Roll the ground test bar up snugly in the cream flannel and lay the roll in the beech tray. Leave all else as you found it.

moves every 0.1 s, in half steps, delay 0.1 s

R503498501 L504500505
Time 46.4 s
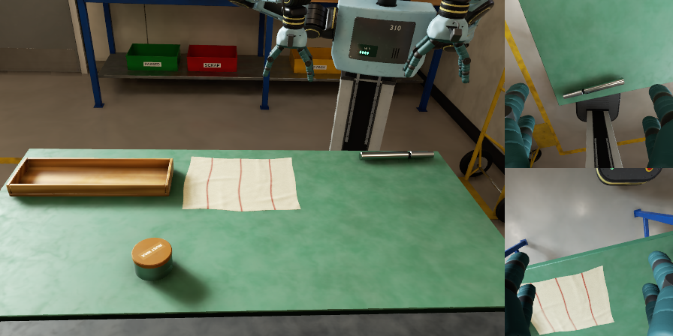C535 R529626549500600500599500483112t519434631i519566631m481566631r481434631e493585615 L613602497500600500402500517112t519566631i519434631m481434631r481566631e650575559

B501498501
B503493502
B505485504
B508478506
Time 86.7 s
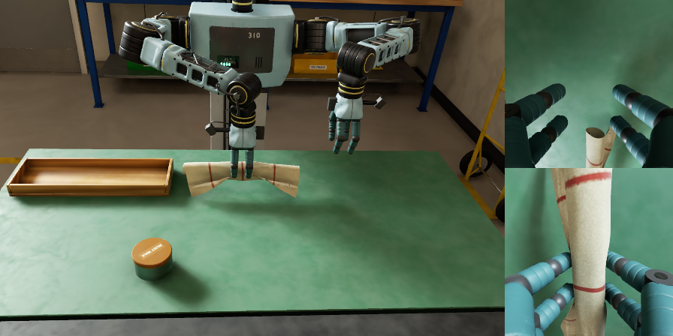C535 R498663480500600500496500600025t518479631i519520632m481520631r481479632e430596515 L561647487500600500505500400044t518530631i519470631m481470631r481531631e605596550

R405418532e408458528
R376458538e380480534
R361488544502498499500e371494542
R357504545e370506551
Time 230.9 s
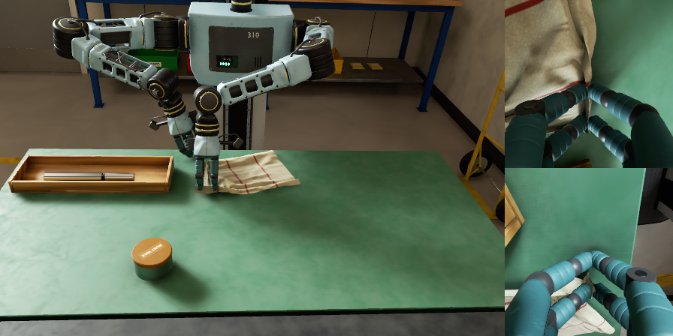C535 R463676515534594502505496600000t518498631i519507633m481510631r481497631e376606544 L476676474502595469505469405000t519506631i519492631m481493631r481506631e543605521

hold
R501498502500500500500
hold
Ri500453455
hold
R504500505
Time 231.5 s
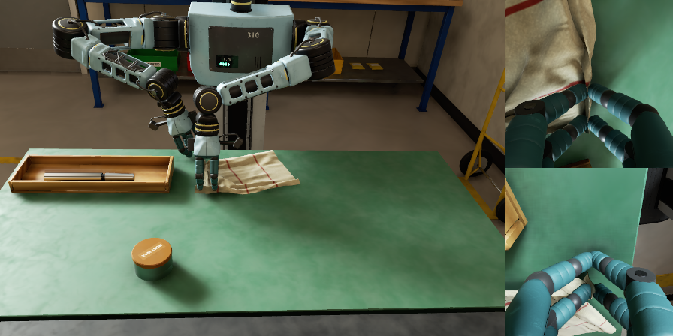C535 R462676514535594501505497600000t518498631i519507633m481510631r481497631e376606545 L476676474502595469505469405000t519506631i519492631m481493631r481506631e543605521

Rt500528479i500455460m500460468r500538466
R505500507t500512490i500473480m500476484r500521484 L501500504
R503500507501498502500t500489499i500502495m500501498r500493498 L503500507
R503498507t500480500i500516498m500513500r500481500 L502500510
Ri500517500m500516501r500479501 L502498510
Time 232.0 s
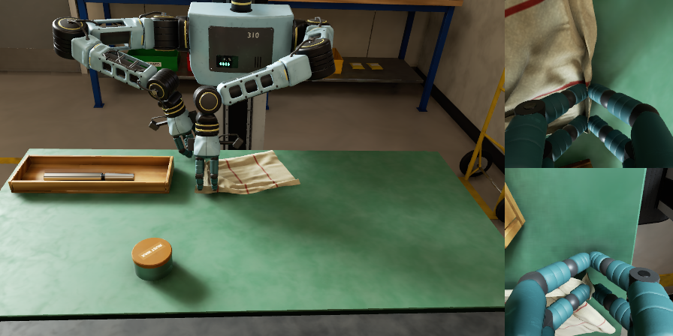C535 R463677515534594502505496600000t518493629i519506630m481510629r481493630e376606544 L476676475502595469505469405000t519506631i519492631m481493631r481506631e543605521

R503496503
Rm500506501r500493501
R503496501i500503500m500501500r500499500
R501490502m500499500
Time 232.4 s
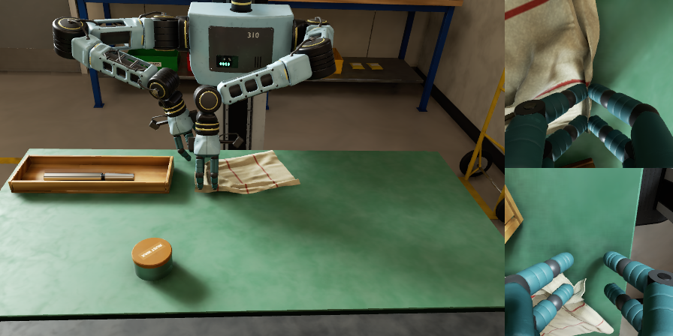C535 R463676515534594502504496600028t518478631i519522631m481524631r481475631e376606544 L476676475502595469505469405000t519506631i519492631m481493631r481506631e544605521

R497478503r500501500
R493466503
R489460500
R489460498499498503500
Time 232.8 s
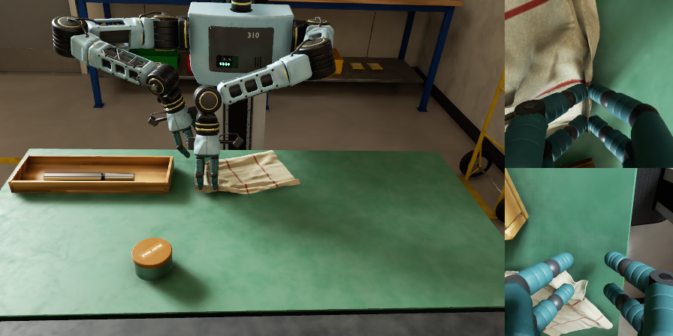C535 R462673515534594502504496600029t518477631i519523631m481523631r481476631e376605545 L476676475502595469505469405000t519506631i519492631m481493631r481506631e544605521

R488462496499496509500
R486462490498494518500
R482460486498492529500
R477456483496490536500
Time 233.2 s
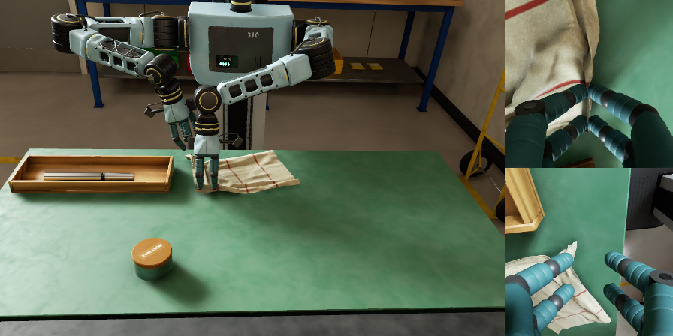C535 R459666514529596502503497600029t518477631i519523631m481523631r481477631e375604546 L476676475502595469505469405000t519506631i519492631m481493631r481506631e544605521

R473454480496488540500
R476456481495488538500e537454467
R481466484495490532500
R488476490498494522500
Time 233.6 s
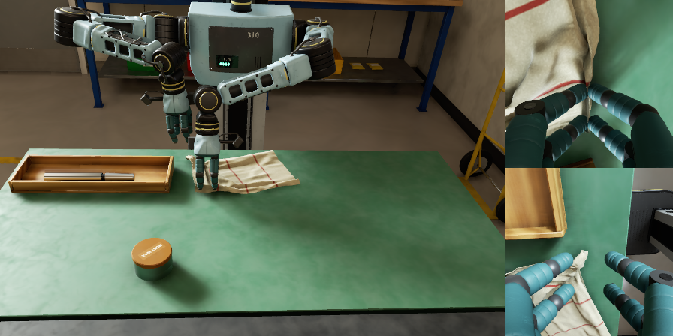C535 R454659510508600501496500600029t518477631i519523631m481523631r481477631e380598541 L476676475502595469505469405000t519506631i519492631m481493631r481506631e544605521

hold
hold
R499498503499500503500
hold
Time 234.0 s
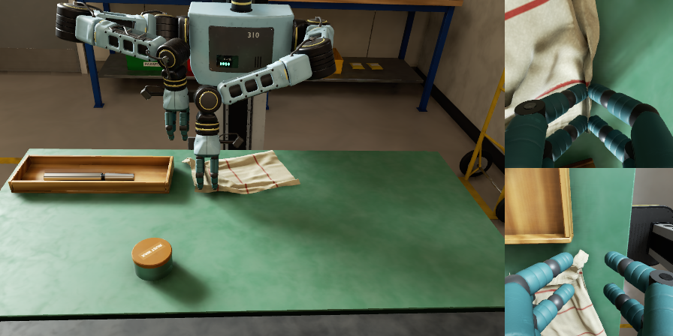C535 R453657509501600500495500600029t518477631i519523631m481523631r481477631e383594539 L476676475502595469505469405000t519506631i519492631m481493631r481506631e544605521

hold
L503502501t499470478
L503506501t499478485i500534474m500535473r500468475
L503508501t499498496i500510493m500510492r500492493
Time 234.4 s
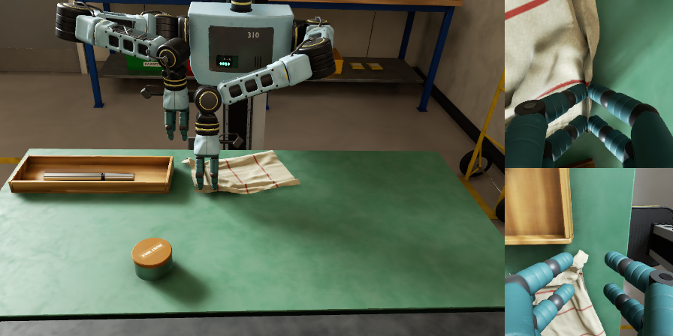C535 R453657509500600500495500600029t518477631i519523631m481523631r481477631e383594539 L476676475502595469505469405000t519506631i519492631m481493631r481506631e544605521

R503498501 L501508504t499514500i500488500m500488499r500513500
Lt500517501i500483501m500484500r500518501
L501500504t500518502i500480502m500482501r500520502
L503486501t500508501i500490501m500490501r500511501
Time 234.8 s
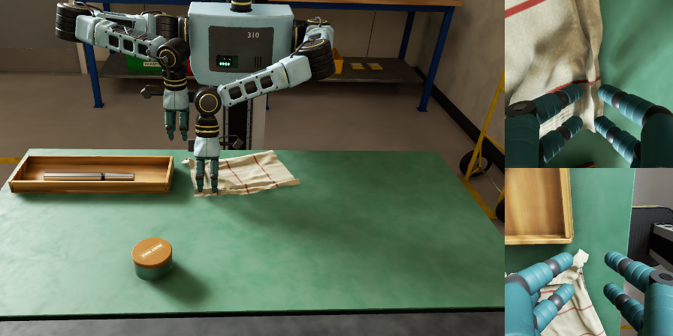C535 R453657509500600500495500600029t518477631i519523631m481523631r481477631e383594539 L476678475502595469505469405019t519519631i519484630m481483630r481517630e543606521

L503474501t500502500i500493501m500493501r500503500
L505462502t500498500m500497501
L508454503i500499500m500500501r500499500
L519454506503498501500t500499500i500501500m500501500
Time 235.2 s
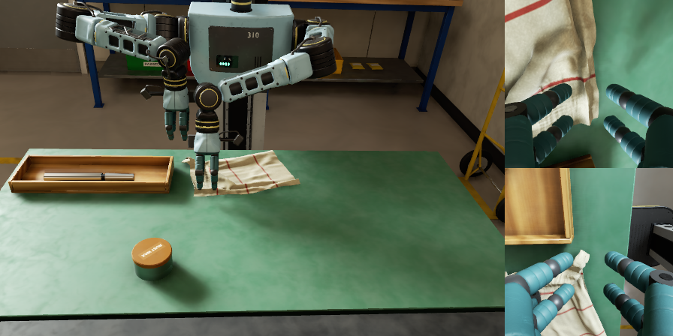C535 R453657509500600500495500600029t518477631i519523631m481523631r481477631e383594539 L476674475502595469505469405032t519524631i519476631m481475631r481524631e544604521

R504500500 L533458509504496500500
R512502487 L556466511510492503500
R525504471 L574474515513490501500
R535504457 L590480517516488503500
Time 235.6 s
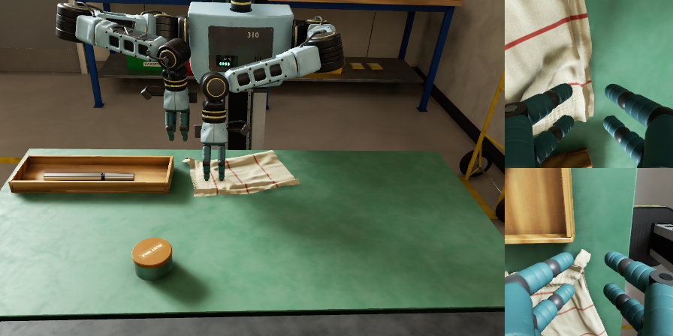C535 R453657508500600500495500600029t518477631i519523631m481523631r481477631e383594539 L482667477502596472508472404030t519523631i519477631m481477631r481523631e549601522

R540504448 L597484519518488502500
R542506446 L600486522518486502500
R542506446 L601488524518486502500
R542506446 L600490528518486502500
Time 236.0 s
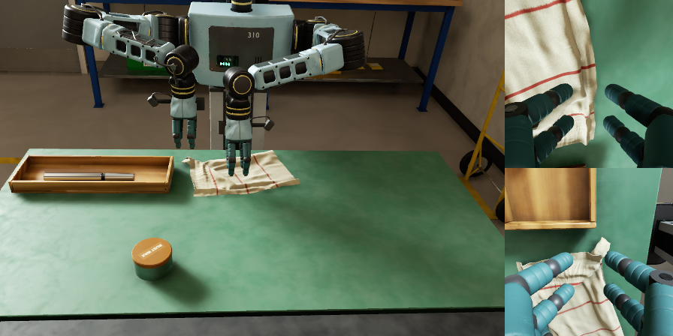C535 R460658500500600500495500600029t518477631i519523631m481523631r481477631e390593532 L497665480502598481515481403030t519523631i519477631m481477631r481523631e563599523

R543504443e556498462 L600492528518486502500
R543506443e554496467 L599496531519486504500
R541506444 L598498534518486502500
R542506446 L589500533516488503500
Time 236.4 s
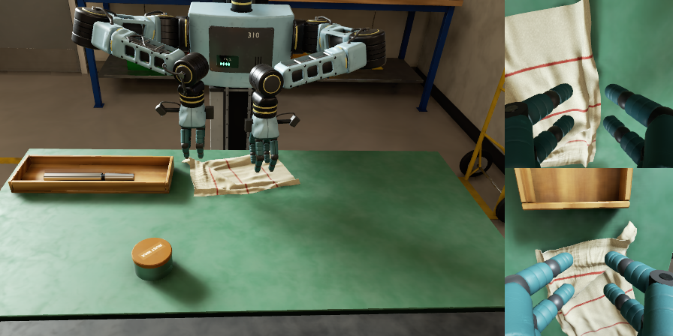C535 R467660490500600501495499600029t518477631i519523631m481523631r481477631e399593526 L513663484501600490523490403030t519523631i519477631m481477631r481523631e577599527

R540504447 L578500531515490501500
R537504450 L560500524513492501500
R532504456 L543500518
R521504471 L526500512
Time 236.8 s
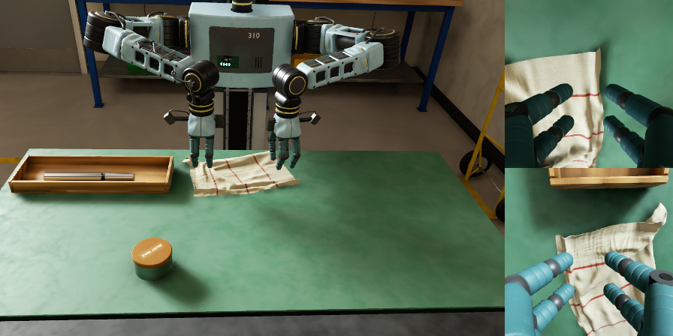C535 R473660481500600500495500600029t518477631i519523631m481523631r481477631e408594521 L526664489500600498529498404030t519523631i519477631m481477631r481523631e588600533

L513500506502498499500
hold
hold
L499498503
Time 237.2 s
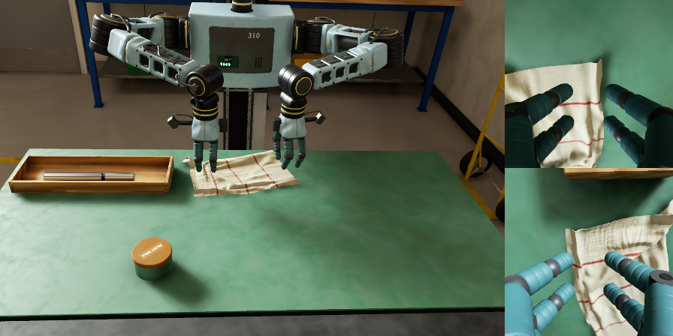C535 R475661478500600500495500600029t518477631i519523631m481523631r481477631e411595519 L528664490500600499530500405030t519523631i519477631m481477631r481523631e590600534

hold
hold
hold
L497498503
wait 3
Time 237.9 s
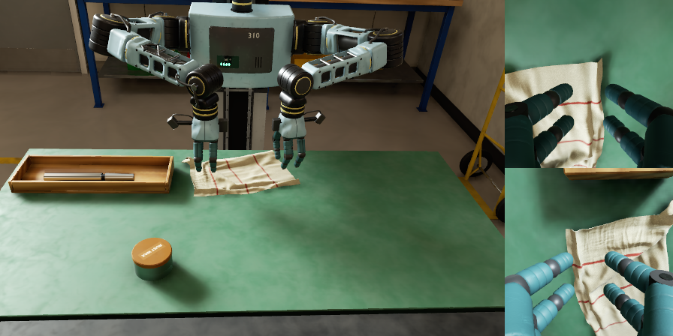C535 R475661478500600500495500600029t518477631i519523631m481523631r481477631e411595519 L528663490500600500530500405030t519523631i519477631m481477631r481523631e590600534

hold
R500514496500496500500t500502500i500495499m500496499r500505499 L503514501500502500500t500497499i500505499m500505499r500496499e494500496
R498530490500494500500t500510497i500482494m500483495r500517495 L504528500500504500500t500489497i500517495m500517495r500484495
R498548484500490500500t500504499i500492498m500493498r500507498 L504544500500506500500t500496499i500507498m500507498r500493498
R499558481500490500500t500512496i500481493m500482493r500518493 L504550499500506500500t500488496i500518493m500518493r500483494
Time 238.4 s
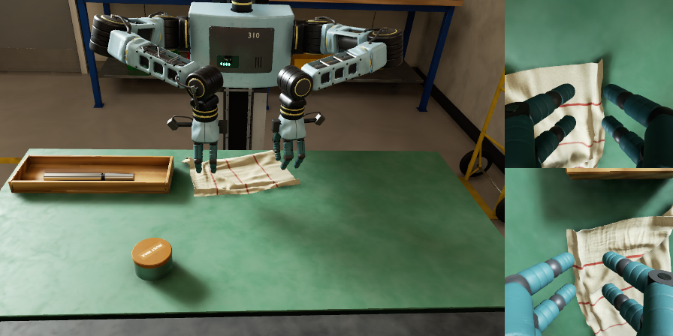C535 R475663477500600500493500600022t518480630i519518630m481519630r481481630e412596519 L528665490500600500529500404022t519519630i519482630m481481630r481519630e590600534

R499558485500490500500t500496502i500508503m500507503r500493503 L504550500t500504502i500493503m500493503r500506503
R499554492r500492503e515524490 L503546501i500492503m500492503
R499546498e511516494 L501538502
R500536500 L499530503
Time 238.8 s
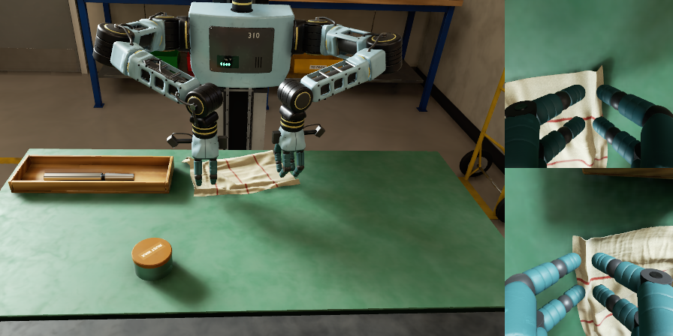C535 R475672474500600501488499599015t518483630i519514630m481514629r481486629e414601517 L529673489500600500526500404015t519517630i519486630m481486630r481515630e590603533

R498530501 L499524503
R498522501 L501518502
R499514503 L501512502i500499500
hold
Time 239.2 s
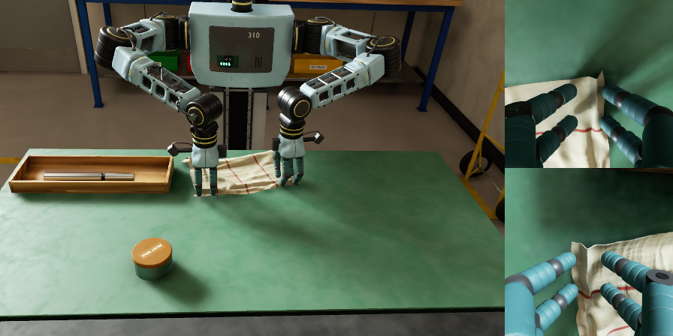C535 R475678474500600500487500599024t518480631i519520631m481520631r481480631e415603517 L529678489500600500526500404023t519520631i519481631m481481631r481519631e590605533

hold
R501502502
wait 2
Rt500505500i500495500m500495500r500504500 Lt500495500i500504500m500504500r500495500
R500502500 L500502500
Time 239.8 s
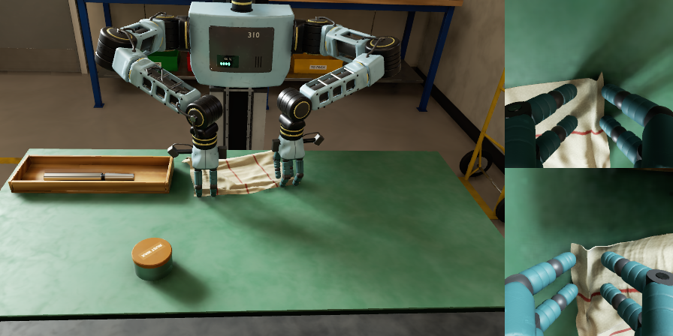C535 R475679474500600500487500599023t518480631i519519631m481520631r481480631e415603517 L529679490500600500526500404023t519520631i519481631m481481631r481520631e590606533

R499502498t500505500m500495500r500504500 L501502497t500495500m500504500r500495500
R500502494t500505500i500495500m500495500r500504500 L500502496t500495500i500504500m500504500r500494500
R500502494t500505500i500496500m500495500r500504500 L502502493t500495500i500504500m500504500
R501502491t500505500i500496500m500495500r500504500 L502502493t500495500m500504500r500495500
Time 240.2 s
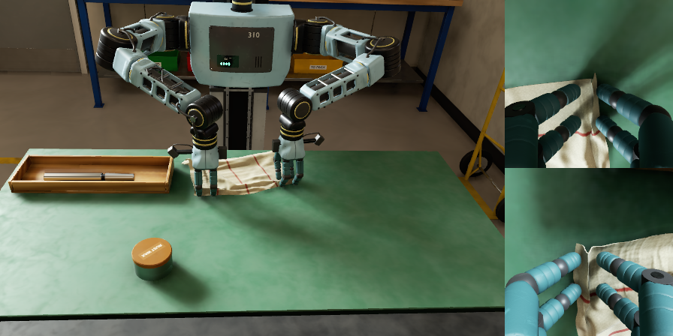C535 R475679474500600500487500599013t518486631i519514631m481515631r481485631e415603517 L529679489500600500526500404013t519514631i519485631m481485631r481515631e589606533

R502502493t500505500i500496500m500495500r500504500 L502502493t500495500i500504501m500504501r500494500
R502502493t500505500i500496500m500496500r500504500 L502502493t500495500i500504500m500504500r500495500
R500502494t500505500i500496500m500496500r500504500 L502504493t500495500i500504500m500505500r500495500
R500502494t500505500i500496500m500496500r500504500 Lt500495500i500505500m500505500r500494500
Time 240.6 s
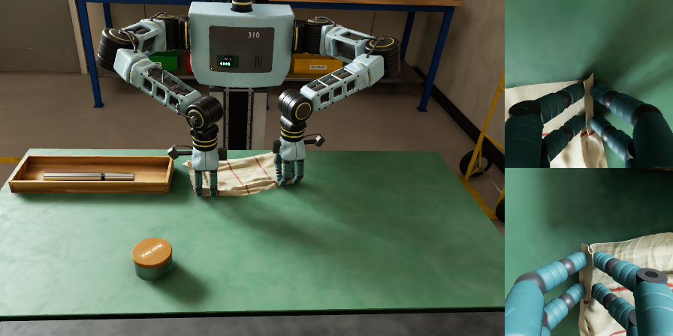C535 R475679472500600500487500599002t518492631i519510631m481509631r481489631e416604516 L529679488500600500526500404003t519508631i519489631m481489631r481509631e589606532

Rt500505500i500496500m500496500r500504500 L500502496t500495500m500505500r500495500
Rt500506500i500499500m500495500r500505500 Lt500494500i500503500m500506500r500494500
Rt500501500m500494500r500504500 Lt500497499i500503499m500504499r500496499
Rt500501499i500499499m500493499r500501499 Lt500485492i500522489m500522489r500478488
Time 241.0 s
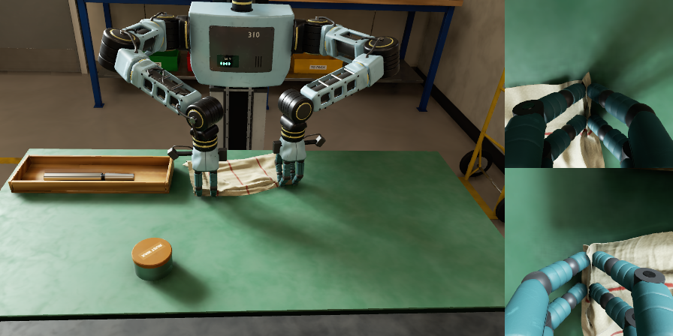C535 R475678471500600500488500599000t518495632i519511632m481507632r481491632e417604516 L529678487500600500526500403000t519505633i519489632m481490632r481506633e589606532

Rt500509495i500487494m500488494r500512494 L500506500t500473482i500539474m500538473r500462471
Rt500522488i500470483m500472482r500530482 Lt500467474i500546460m500546459r500455457
Rt501531478i500458467m500460465r500543465 Li500546461
Rt501533475i500455462m500457460r500546460 Lt500467475
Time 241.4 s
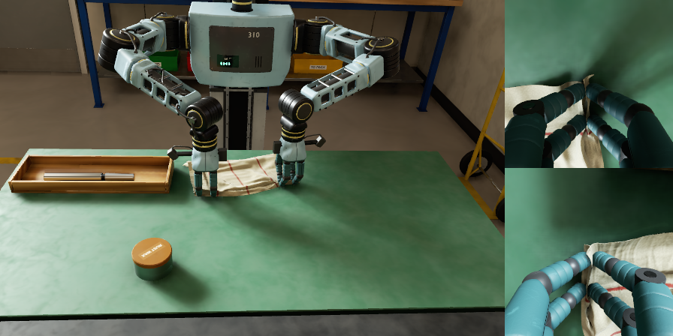C535 R476678471500600500487500599000t518496632i519510631m481505632r481490632e416604516 L530678487500600500526500403000t519504632i519490632m481491632r481505632e589606532

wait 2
R501490502498500501500 L501490502499502498500
R501476502496502501500 L501474502497506499500
R501460502496504500500 L499458498496508500500
R500448504496504500500 L500448496496510500500
R498438505496504500500 L501438487496514500500
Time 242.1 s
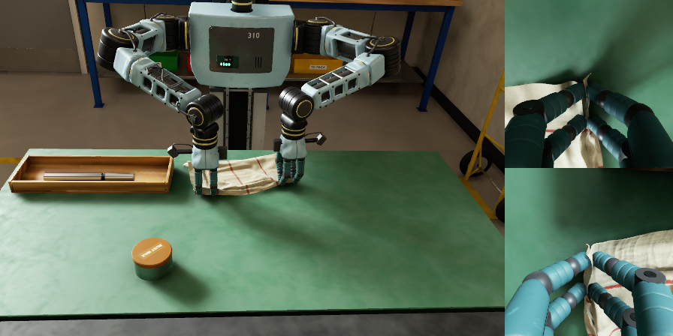C535 R476676471500600499488501599000t518496632i519510631m481505632r481490632e416603517 L530676486500600499524499403000t519504632i519490632m481491632r481505632e589605533

R495428504494506500500 L503430473493516498500
R494416502491506499500e490456512 L504420460493518498500
R494408502491506499500 L505414456491520499500
R496402500489506500500 L505408457490518497500
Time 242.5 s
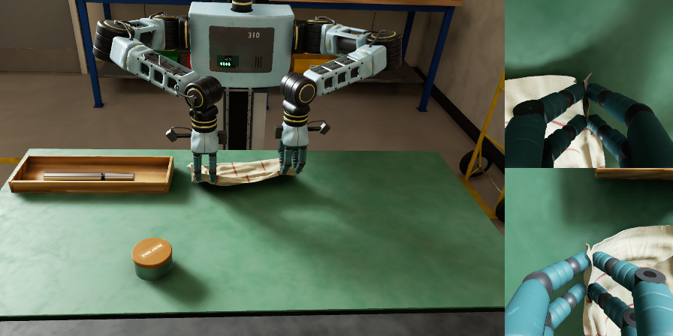C535 R475665471500600495491505599000t518496632i519510631m481505632r481490632e413597518 L530665482500600495516495401000t519504632i519490632m481491632r481505632e589601533

R497400499489506500500 L505406462489516498500
R500400494487504499500 L503402467487510499500
R500402489487502499500 L502402471485506499500
R500402487485500499500e505460513 L502400478485502499500
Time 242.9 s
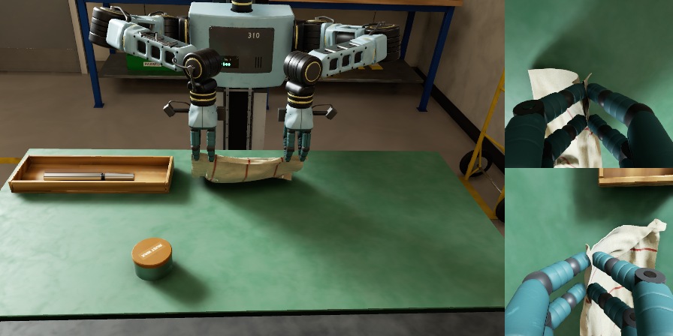C535 R475648471501599489495511599000t518496632i519510631m481505632r481490632e412590521 L531650475500599490506490401000t519504632i519490632m481491632r481505632e587596533

R501404485485500499500e509460514 L501400480482500498500
R501404485485500499500e509462514 L501400485484500497500
R501410487485500499500e511468513 L501404485484500497500
R500424487487500500500e512474508 L500418487487500499500
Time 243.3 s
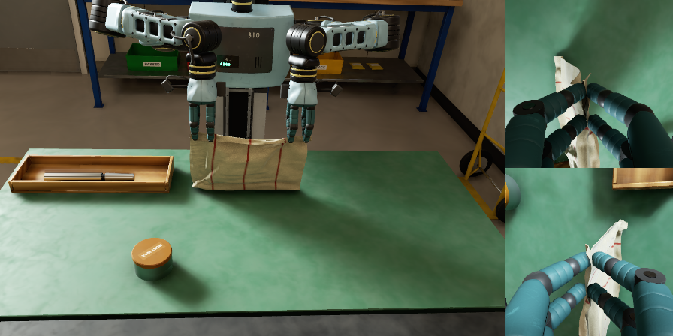C535 R475633468501598480495520598000t518496632i519510631m481505632r481490632e412584523 L531633471501598481506481402000t519504632i519490632m481491632r481505632e586589534

R499442492489500500500e511480507 L500438489489500500500
R500464496 L500462496
R500482500
hold
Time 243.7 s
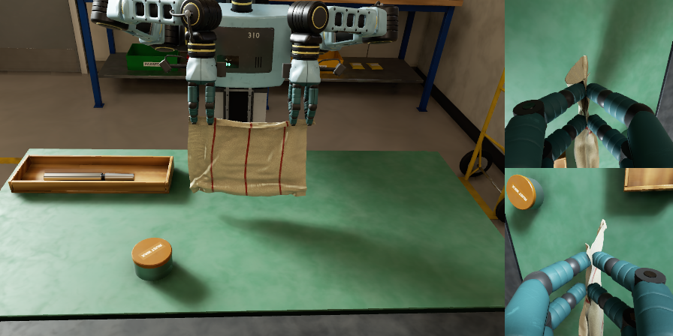C535 R475622466501597474495526596000t518496632i519510631m481505632r481490632e413580525 L531622469501597475505475403000t519504632i519490632m481491632r481505632e584585535

hold
hold
hold
hold
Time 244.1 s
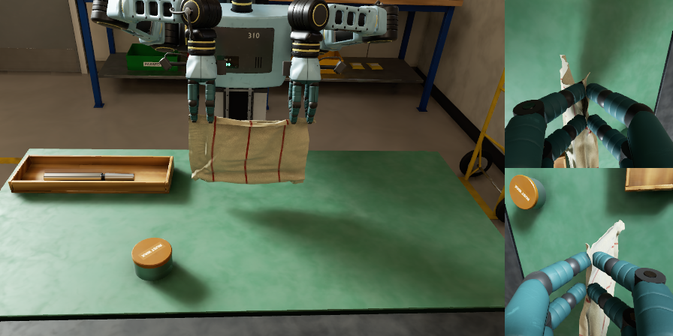C535 R475621465502597474495526596000t518496632i519510631m481505632r481490632e413579525 L531621469501597474505474403000t519504632i519490632m481491632r481505632e584585535

hold
hold
hold
hold
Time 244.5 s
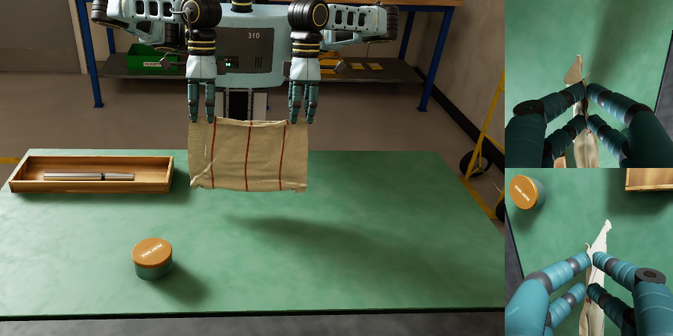C535 R475621465502597474495526596000t518496632i519510631m481505632r481490632e413579525 L531621469501597474505474404000t519504632i519490632m481491632r481505632e584585535

hold
hold
hold
hold
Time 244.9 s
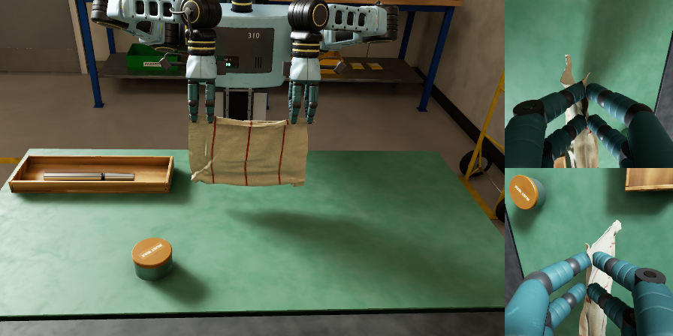C535 R475621465502597474495526596000t518496632i519510631m481505632r481490632e413579525 L531621469501597474505474403000t519504632i519490632m481491632r481505632e584585535

hold
Rt500532476
hold
hold
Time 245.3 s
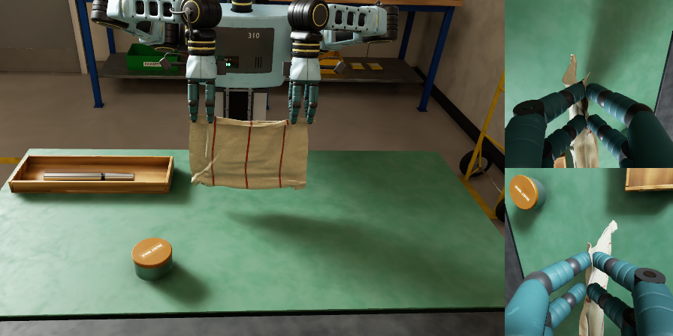C535 R475621465502597474495526596000t518496631i519510631m481505632r481490632e413579525 L531621469501597474505474403000t519504632i519490632m481491632r481505632e584585535

hold
hold
hold
hold
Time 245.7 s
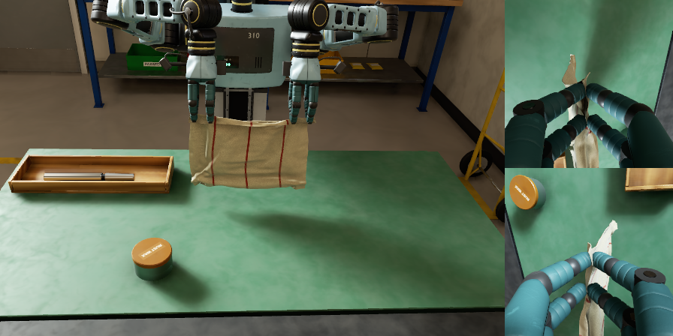C535 R475621465502597474495526596000t518496631i519510631m481505632r481490632e413579525 L531621469501597474505474403000t519504632i519490632m481491632r481505632e584585535

hold
hold
hold
hold
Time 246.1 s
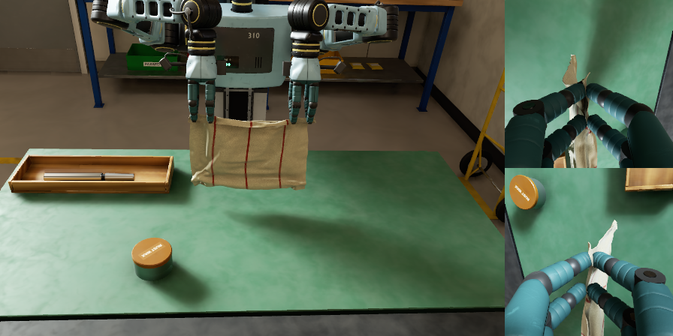C535 R475621465502597474495526596000t518497631i519510631m481505632r481490632e413579525 L531621469501597474505474403000t519504632i519490632m481491632r481505632e584585535

hold
hold
hold
hold
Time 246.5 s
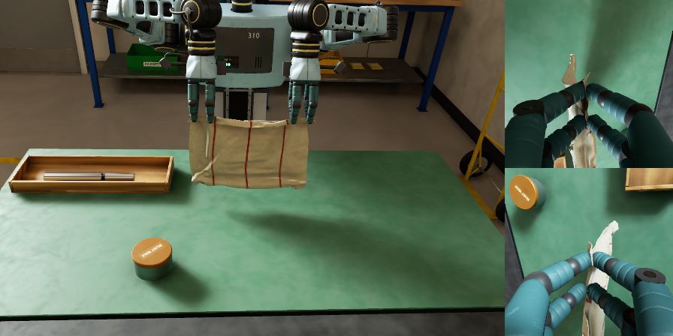C535 R475621465502597474495526596000t518497631i519510631m481505632r481490632e413579525 L531621469501597474505474403000t519504632i519490632m481491632r481505632e584585535

hold
hold
hold
hold
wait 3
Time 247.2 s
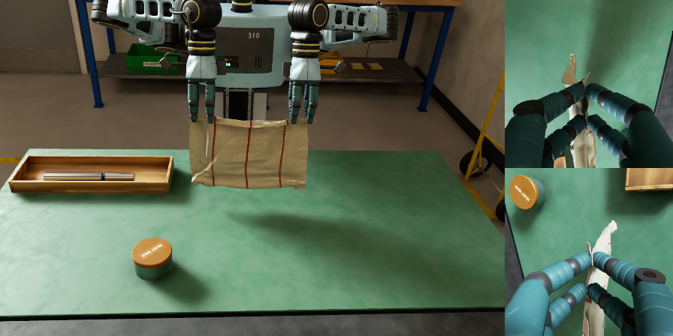C535 R475621465502597474495526596000t518497631i519510631m481505632r481490632e413579525 L531621469501597474505474403000t519504632i519490632m481491632r481505632e584585535

hold
hold
hold
hold
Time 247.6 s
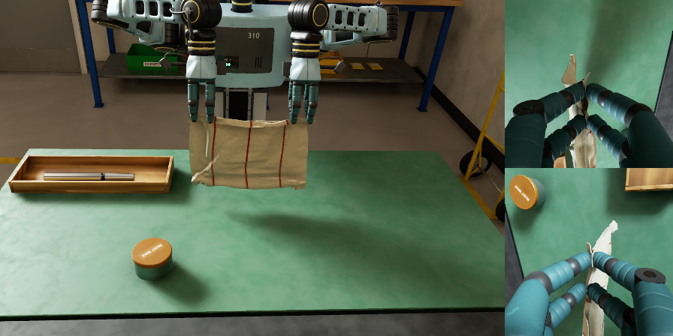C535 R475621465502597474495526596000t518497631i519510631m481505632r481490632e413579525 L531621469501597474505474403000t519504632i519490632m481491632r481505632e584585535

hold
hold
hold
hold
hold
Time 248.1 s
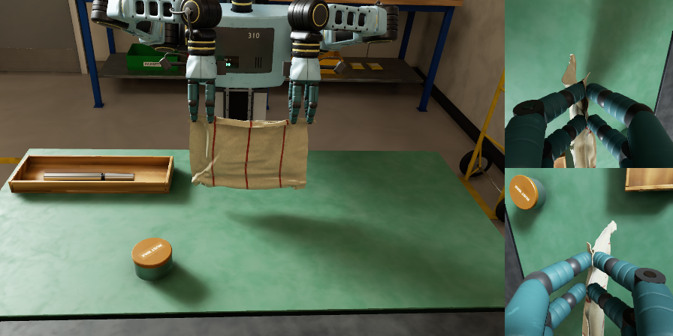C535 R475621465502597474495526596000t518497631i519510631m481505632r481490632e413579525 L531621469501597474505474403000t519504632i519490632m481491632r481505632e584585535

hold
hold
hold
hold
hold
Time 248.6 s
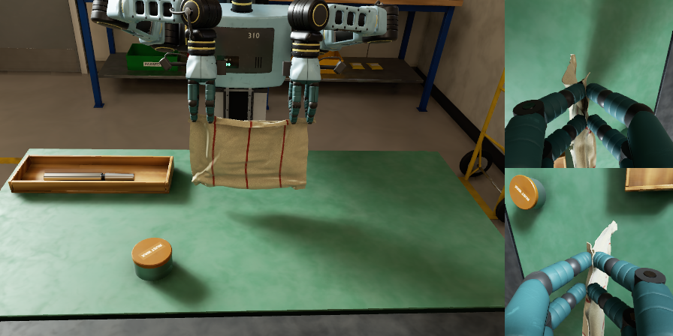C535 R475621465502597474495526596000t518497631i519510631m481505632r481490632e413579525 L531621469501597474505474403000t519504632i519490632m481491632r481505632e584585535

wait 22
R501508485496500500500 L500508487496500500500
R501518470492500501500 L501518470491500499500
R502532459487500500500 L502532459487500499500
R503542463487500499500 L502540461485500499500
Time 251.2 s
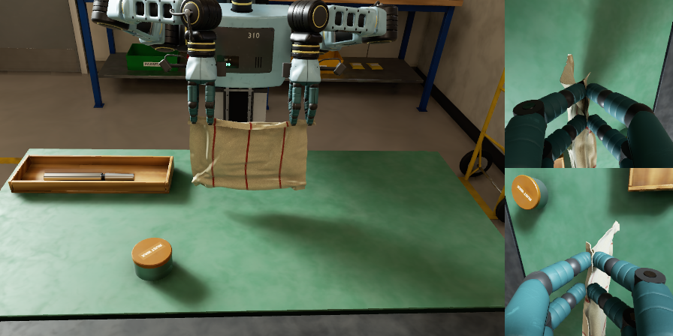C535 R475622463501596472495528596000t518497631i519510631m481505632r481490632e414580525 L531622467502596473505473404000t519504632i519490632m481491632r481505632e584586535

R499552492493500498500 L499550492494500500500e511514500
R497558527502500499500 L498558529503500501500
R496560557509500501500 L498562556509500501500
R497562572513500500500e472514504 L497562572511500500500
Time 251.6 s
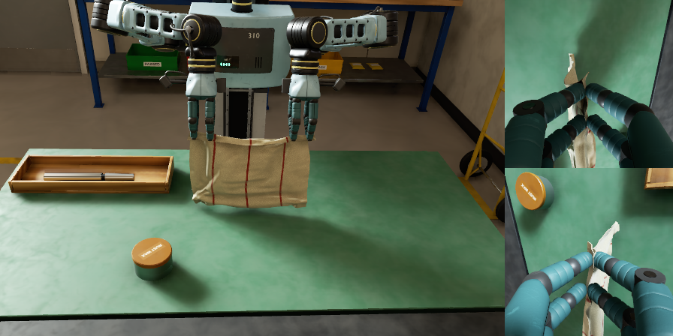C535 R475630460502595468495532595000t518497631i519510631m481505632r481490632e413583523 L532630463502595469505469405000t519504632i519490632m481491632r481505632e585588534

R497562576513500501500e474512505 L496562574513500501500
R497562576515500501500e474512505 L497562576515500501500
R494562575515500501500 L497562576515500501500
R495562577515500501500 L497562576515500501500
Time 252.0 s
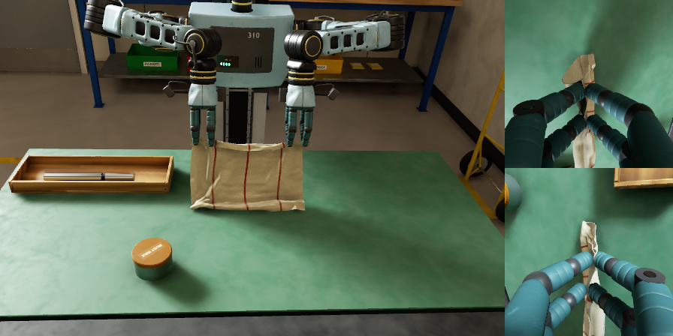C535 R475641472501597475495525597000t518497631i519510631m481505632r481490632e408585524 L531641475501597475505475403000t519504632i519490632m481491632r481505632e590591537

R495562577513500501500 L494562575515500501500
R495562577513500501500 L496562574515500501500
R496562574515500501500 L497562576515500501500
R496562574515500501500e487518500 L497562576513500501500
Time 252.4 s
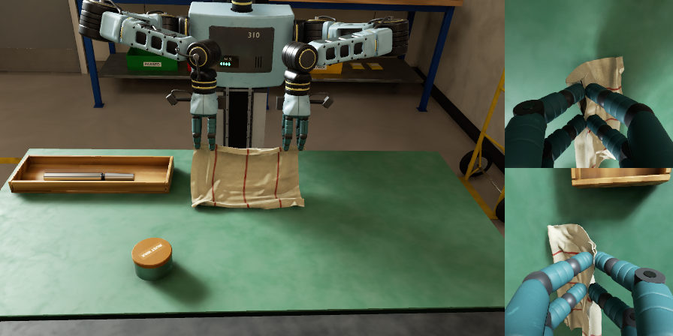C535 R474651484501598482495518598000t518497631i519510631m481505632r481490632e404588525 L530651487501598482506482402000t519504632i519490632m481491632r481505632e594595539

R497560576515500501500e489516500 L497562576513500501500
R497562576515500501500e491516499 L496560574513500501500
R497560576515500501500 L495560577515500501500
R496562574513500501500 L496562574515500501500
